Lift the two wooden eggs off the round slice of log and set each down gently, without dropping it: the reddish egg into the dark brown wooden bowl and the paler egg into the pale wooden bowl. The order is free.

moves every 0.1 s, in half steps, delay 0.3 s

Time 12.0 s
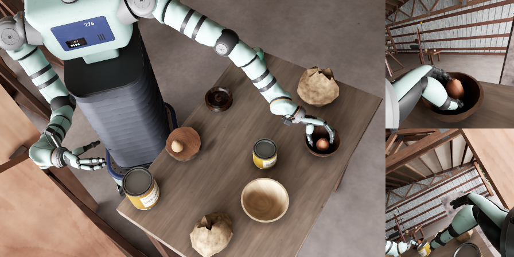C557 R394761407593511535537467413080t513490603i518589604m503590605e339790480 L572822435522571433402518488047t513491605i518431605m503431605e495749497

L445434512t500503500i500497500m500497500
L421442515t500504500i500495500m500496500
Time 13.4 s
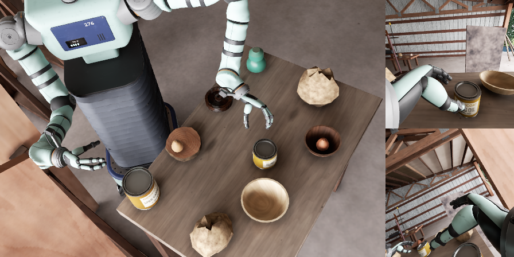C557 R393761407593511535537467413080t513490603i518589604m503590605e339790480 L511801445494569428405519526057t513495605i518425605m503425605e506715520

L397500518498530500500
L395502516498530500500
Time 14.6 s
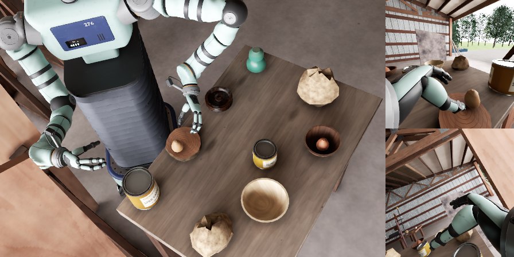C557 R394761407593511535537468413080t513490603i518589604m503590605e339790480 L452807452453566441435520573057t513495605i518425605m503425605e503728505

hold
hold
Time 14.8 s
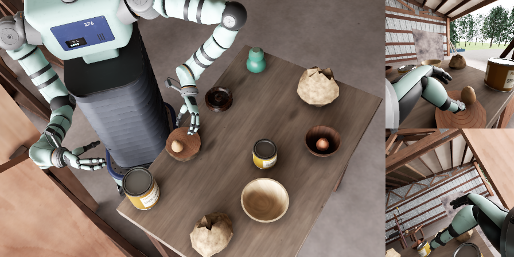C557 R394761407593511535537468413080t513490603i518589604m503590605e339790480 L452807453453565441435520574057t513495605i518425605m503425605e503729505

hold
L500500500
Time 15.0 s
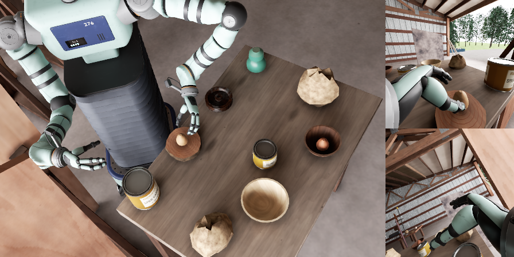C557 R394761407593511535537467413080t513490603i518589604m503590605e339790480 L452807453453565441435520574057t513495605i518425605m503425605e503729505

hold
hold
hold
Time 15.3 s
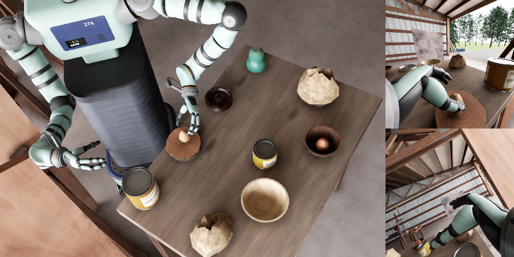C557 R393761407593511535537468413080t513490603i518589604m503590605e339790480 L452807452453565441435520574057t513495605i518425605m503425605e503729505

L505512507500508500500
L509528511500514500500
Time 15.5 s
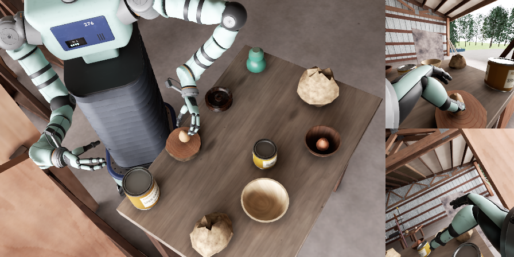C557 R394761407593511535537467413080t513490603i518589604m503590605e339790480 L452807452453565441435520574057t513495605i518425605m503425605e503729505

L503536506500518498500
L496536496500518498500t500499500i500503500m500503500
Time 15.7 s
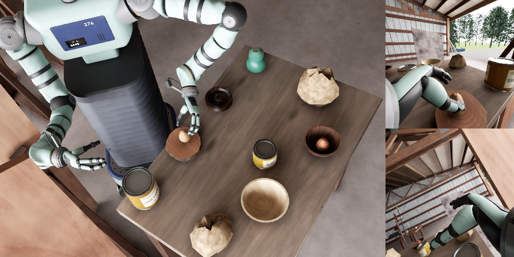C557 R393761407593511535537467413080t513490603i518589604m503590605e339790480 L452809453451565442437519575057t513495605i518425605m503425605e503729505

L489528491t500493500i500508500m500508500
L487516493t500490500i500512500m500512500
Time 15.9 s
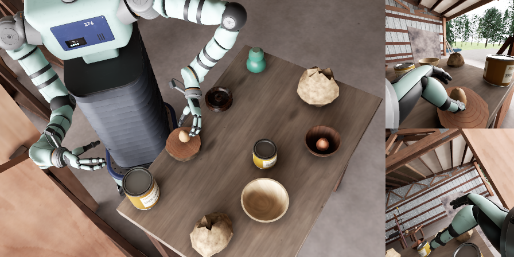C557 R394761407593511535537467413080t513490603i518589604m503590605e339790480 L453814453447566446444520580057t513495605i518425605m503425605e502731504

L492504497t500490500i500512500m500512500
Lt500490500i500512500m500512500
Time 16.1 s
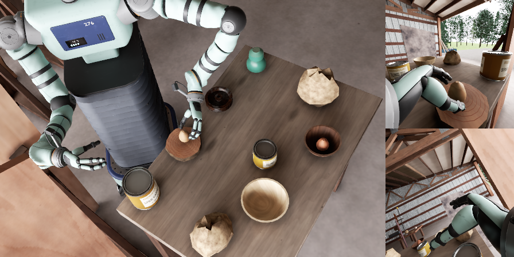C557 R394761407593511535537468413080t513490603i518589604m503590605e339790480 L452817452446565448446520582050t513493605i518430605m503430605e501733502

Lt500500499i500501500m500501500
Lt500496499i500502499
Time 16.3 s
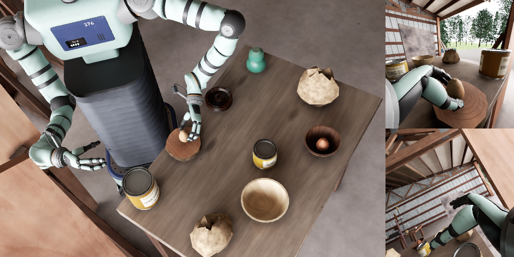C557 R393761407593511535537468413080t513490603i518589604m503590605e339790480 L451818452446566448446520582039t513488605i518435605m503436605e501734501

Lt500489498i499504498m500501498
Lt501485498i499507499m500503499
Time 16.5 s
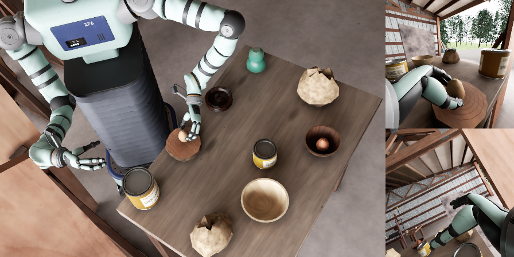C557 R393761407593511535537467413080t513490603i518589604m503590605e339790480 L451818452446566448446520581038t513489605i518438606m503438606e501734501

Lt501487498i499508499m500504499
Lt501486498i500510499m500506499
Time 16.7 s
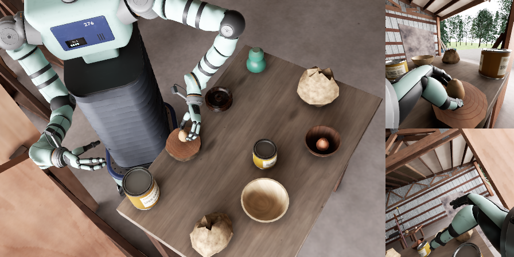C557 R394761407593511535537468413080t513490603i518589604m503590605e339790480 L451818452446566448446520581038t513488604i518437605m503437605e501734501

hold
Li500510498
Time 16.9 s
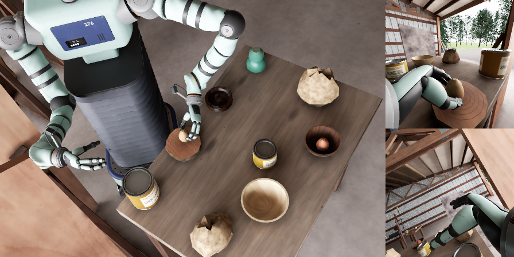C557 R394761407593511535537468413080t513490603i518589604m503590605e339790480 L451818452446566448446520581037t513486604i518437605m503437605e501734501

L500494500
L502476498
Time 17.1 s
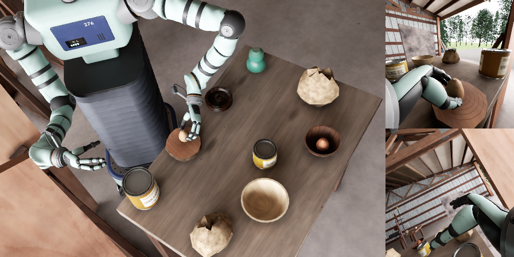C557 R394761407593511535537467413080t513490603i518589604m503590605e339790480 L451818452446566448446520581036t513486604i518437606m503437605e501734501

L509456491
L529450470500496500500
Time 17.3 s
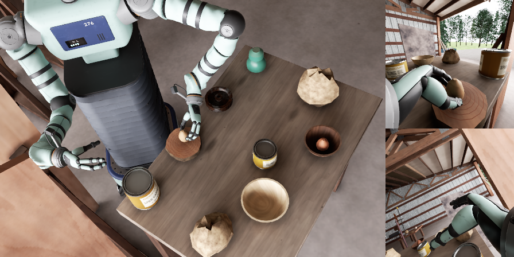C557 R394761407593511535537468413080t513490603i518589604m503590605e339790480 L452817452446566448446520581036t512487604i518438605m503437605e501734501

L546454448500492500500
L559462435500482500500e506468513
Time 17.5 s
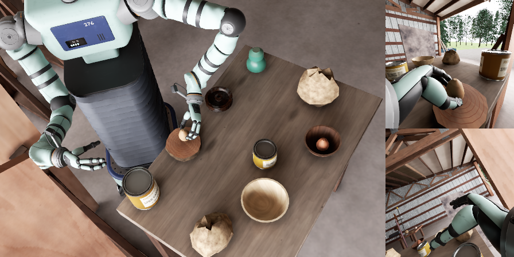C557 R394761407593511535537468413080t513490603i518589604m503590605e339790480 L453813451446566448446520581036t512487604i518438605m503438605e502730503

L566472430502474500500
L568480428502472500500
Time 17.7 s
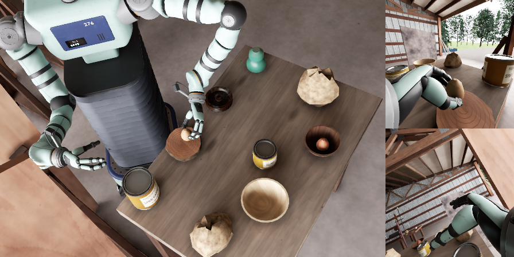C557 R393761407593511535537467413080t513490603i518589604m503590605e339790480 L458808445447566446443520580036t512487604i518438605m503438605e503725504

L568482426500470498500
L568486426500470498500
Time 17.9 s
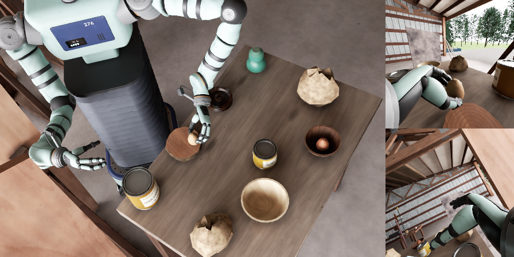C557 R394761407593511535537468413080t513490603i518589604m503590605e339790480 L465806437452566442436519574036t512487604i518438605m503438605e503722505

L568488426502470498500
L570490425502470498500
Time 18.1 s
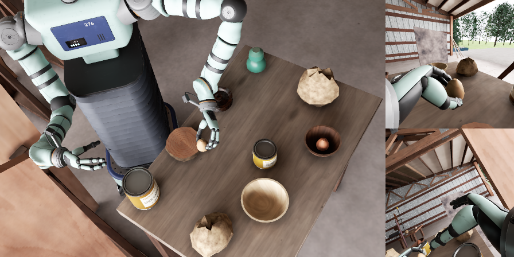C557 R394761407593511535537468413080t513490603i518589604m503590605e339790480 L473804429459566438428519567036t512487604i518438605m503438605e502721503

L568492426500470498500
L568496424500470498500e471508445
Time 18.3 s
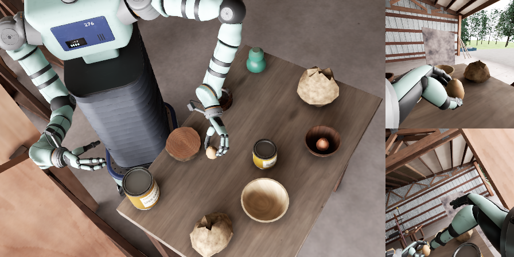C557 R394761407593511535537468413080t513490603i518589604m503590605e339790480 L481803420466567434422518559036t512487604i518438605m503438605e501721500

L568498424502470498500e462508434
L568498424502468498500
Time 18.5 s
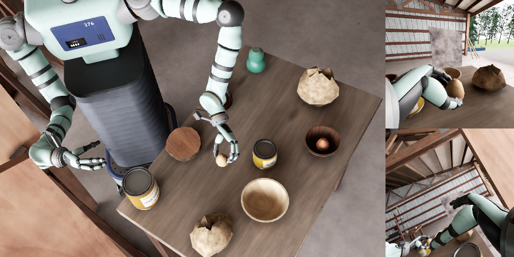C557 R394761407593511535537468413080t513490603i518589604m503590605e339790480 L490803412473567431416518551036t512487604i518438605m503438605e499722496

L568500426502468498500
L563502432502472498500
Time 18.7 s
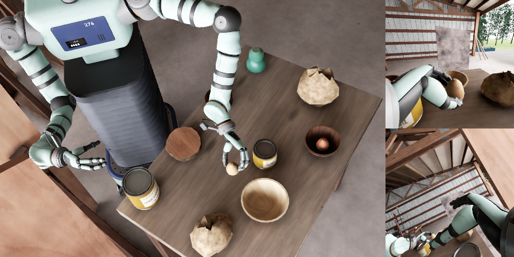C557 R394761407593511535537468413080t513490603i518589604m503590605e339791480 L498803403480567429411518542036t512487604i518438605m503438605e496722490

L554506441502474498500
L541510455500480498500
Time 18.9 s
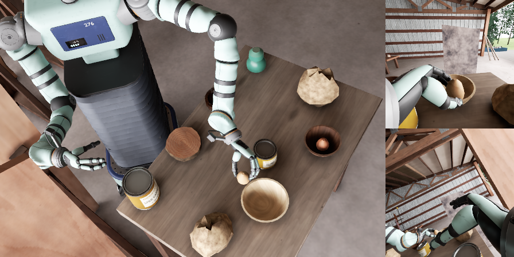C557 R394761407593511535537468413080t513490603i518589604m503590605e339791480 L506804395489568427407518531036t512487604i518438605m503438605e491725483

L527512469500484498500
L512506484
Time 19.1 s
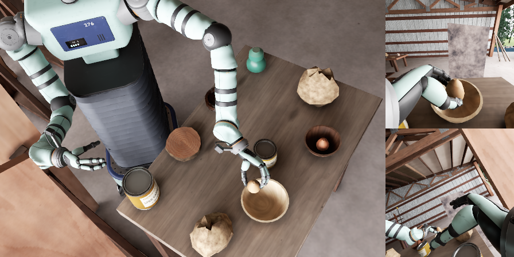C557 R394761407593511535537468413080t513490603i518589604m503590605e339791480 L514805387497568427404518521036t512487604i518438605m503438605e487729478

L502500498
hold
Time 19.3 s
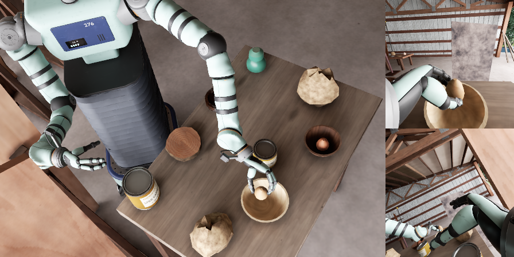C557 R394761407593511535537468413080t513490603i518589604m503590605e339791480 L516806384499568427403518517036t512487604i518438605m503438605e483733475

hold
hold
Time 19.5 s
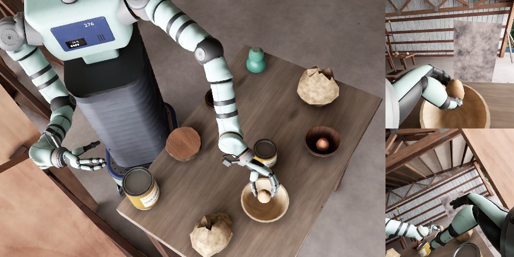C557 R393761407593511535537468413080t513490603i518589604m503590605e339791480 L517807383501568427403518516036t512487604i518438605m503438605e482734474

hold
hold
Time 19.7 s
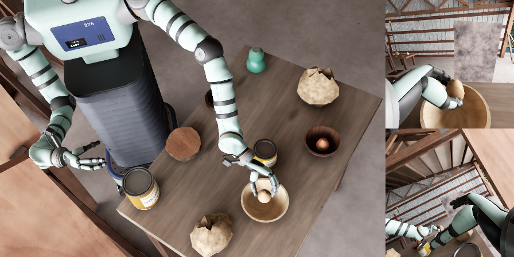C557 R394761407593511535537467413080t513490603i518589604m503590605e339791480 L517807384501568427403518516036t512487604i518438605m503438605e482734474

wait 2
L496518504
L496540504500498498500
L498548504
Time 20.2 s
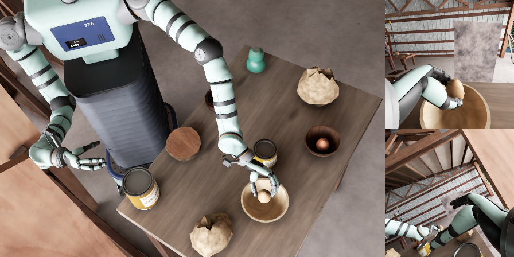C557 R394761407593511535537467413080t513490603i518589604m503590605e339791480 L517807384501568427403518516036t512487604i518438605m503438605e482734474

L500544504
L498534504
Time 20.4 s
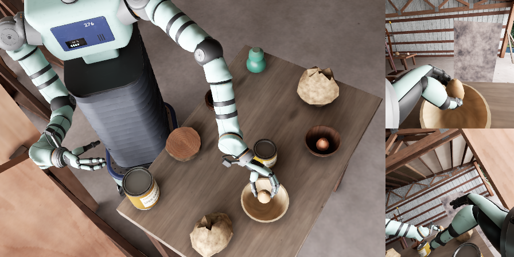C557 R393761407593511535537467413080t513490603i518589604m503590605e339791480 L517810384501568427403518516036t512487604i518438605m503438605e480739473

L498524504
L498514504
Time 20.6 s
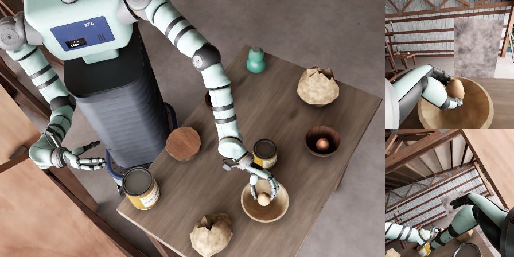C557 R394761407593511535537468413080t513490603i518589604m503590605e339791480 L517816384502568427403519515036t512487604i518438605m503438605e478744473

L496506504t502489499i499507499m500504499
L496502504t501496500i500502500m500501500
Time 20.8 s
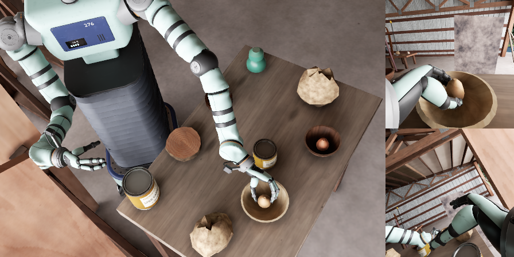C557 R394761407593511535537468413080t513490603i518589604m503590605e339791480 L517820384502568427403519515036t512487604i518438605m503438605e476748473

Lt500501500i500499500m500499500
L498498502t499501500i500499500m500498500
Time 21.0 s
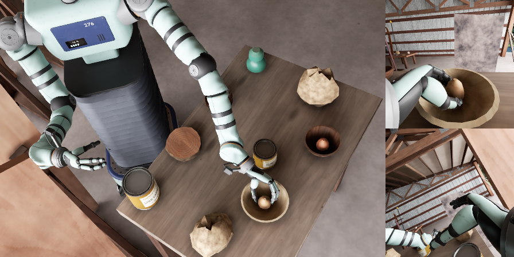C557 R394761407593511535537468413080t513490603i518589604m503590605e339791480 L517822384502568427403519515036t512487604i518438605m503438605e475750473

Lt499502500i500498500m500498500
Lt499502500i500498500m500497500
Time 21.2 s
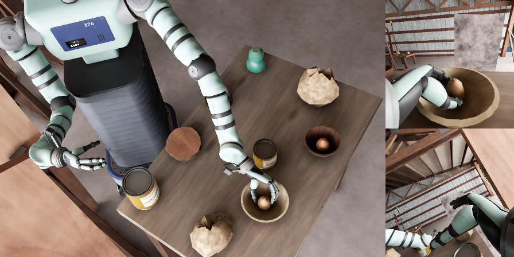C557 R393761407593511535537467413080t513490603i518589604m503590605e339791480 L517822384502568427403519515038t513488605i518437606m503437606e475750473

Lt500504500i500494500m500495500
Lt500503500i500495500
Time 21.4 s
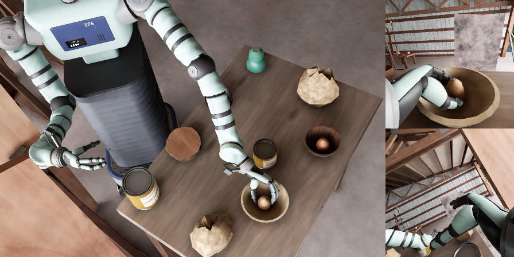C557 R393761407593511535537467413080t513490603i518589604m503590605e339791480 L517822384502568427403519515040t513489605i518436606m503436605e474751473

Lt500501500
L496492504t500499500i500499500
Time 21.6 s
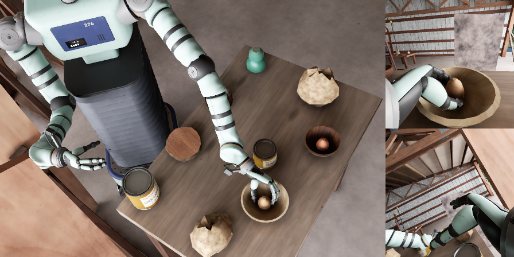C557 R394761407593511535537468413080t513490603i518589604m503590605e339791480 L517823384502568427403519515042t512490605i518435606m503435605e474751473

L496492504
hold
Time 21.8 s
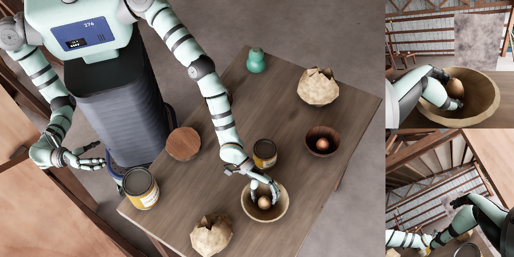C557 R394761407593511535537467413080t513490603i518589604m503590605e339791480 L517823384502568427403519515048t512492605i518431606m503431605e474751473

hold
L498476504t500501500i500499500m500498500
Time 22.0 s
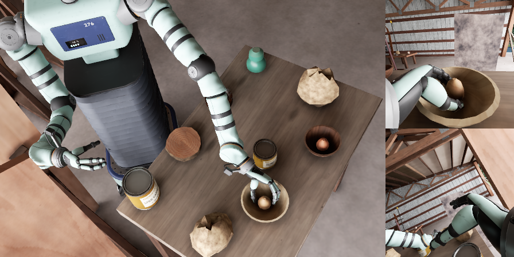C557 R394761407593511535537467413080t513490603i518589604m503590605e339791480 L517822384502568427403519515048t512491605i518431606m503431605e475750473

L498454504
L496436504
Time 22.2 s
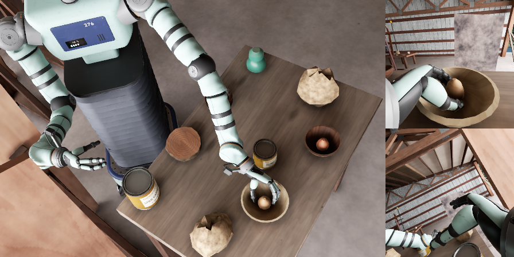C557 R394761407593511535537468413080t513490603i518589604m503590605e339791480 L517822384502568427403519515047t513491605i518431606m503431605e475750473

L497422508t500503500i500497500m501497500
L498414514t500508500i500492500m501492500
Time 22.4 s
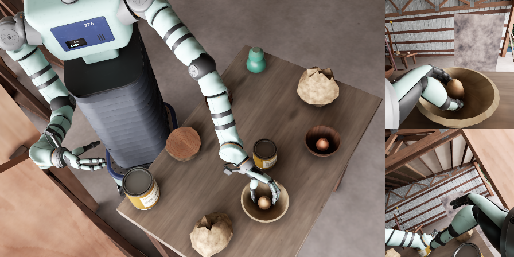C557 R394761407593511535537468413080t513490603i518589604m503590605e339791480 L517819384502568427403519515048t513491605i518430606m503430605e478745473

L497414523t500513500i500486500m500487500
L496424533t500517499i500484499m500484500
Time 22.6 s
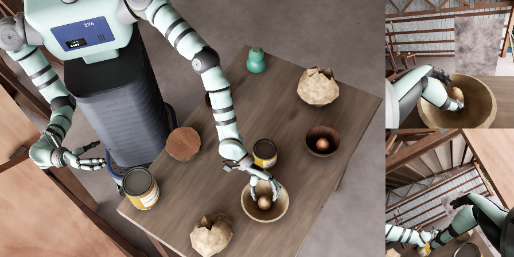C557 R394761407593511535537467413080t513490603i518589604m503590605e339791480 L517812384502568427403519515049t512492605i518430606m503429605e482736474

L497438541
L499454540
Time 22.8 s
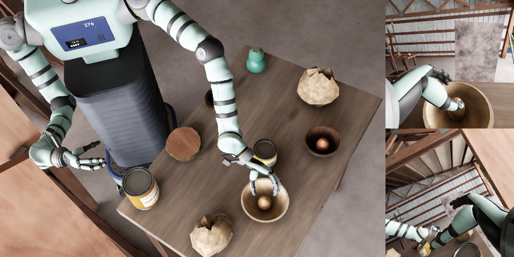C557 R394761407593511535537467413080t513490603i518589604m503590605e339791480 L517803386502568427403519515058t512496605i518425606m504425606e486727477

L498468534
L498484520
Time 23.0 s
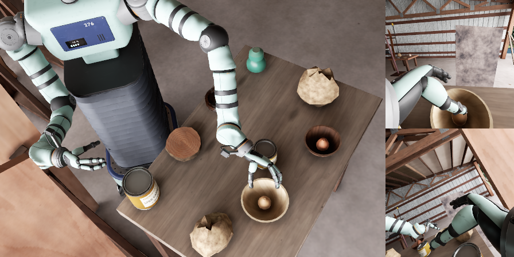C557 R393761407593511535537467413080t513490603i518589604m503590605e339791480 L517796390503568427403519515079t512506604i518414605m503415606e490720481

hold
L498496502
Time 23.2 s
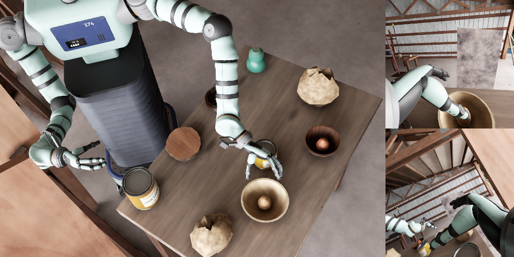C557 R394761407593511535537467413080t513490603i518589604m503590605e339791480 L517792394502568427403519515080t512510603i518411604m503411606e492717485

hold
hold
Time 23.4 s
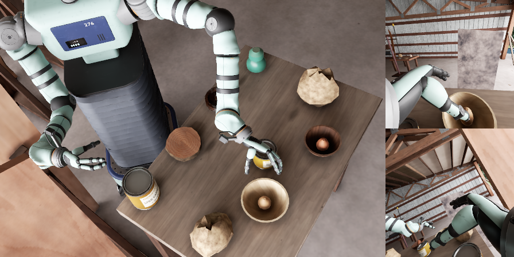C557 R394761407593511535537467413080t513490603i518589604m503590605e339791480 L517791396502568427403519515080t512510603i518411604m503411606e492716485

hold
hold
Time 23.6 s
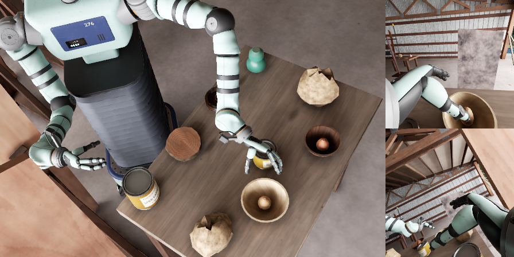C557 R394761407593511535537468413080t513490603i518589604m503590605e339791480 L517791395502568427403519515080t512510603i518411604m503411606e492716485

hold
hold
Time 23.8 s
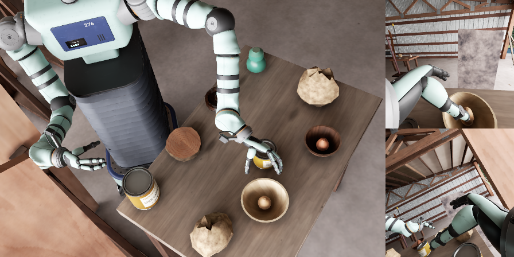C557 R394761407593511535537468413080t513490603i518589604m503590605e339791480 L517791396502568427403519515080t512510603i518411604m503411606e492716485

hold
hold
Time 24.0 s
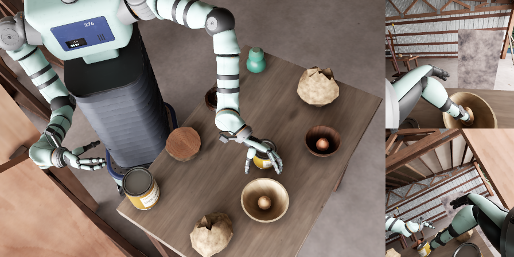C557 R394761407593511535537467413080t513490603i518589604m503590605e339791480 L517791396502568427403519515080t512510603i518411604m503411606e492716485

hold
hold
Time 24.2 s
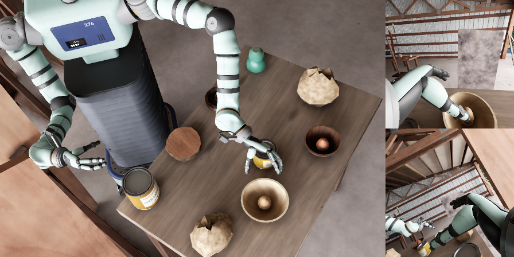C557 R394761407593511535537468413080t513490603i518589604m503590605e339791480 L517791396502568427403519515080t512510603i518411604m503411606e492716485

hold
hold
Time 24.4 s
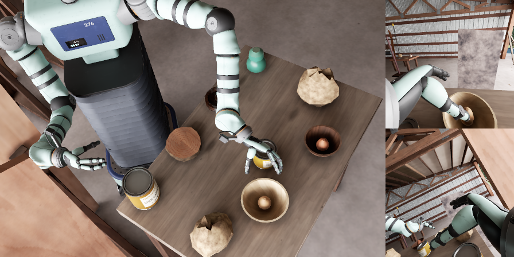C557 R394761407593511535537468413080t513490603i518589604m503590605e339791480 L517791396502568427403519515080t512510603i518411604m503411606e492716485

done
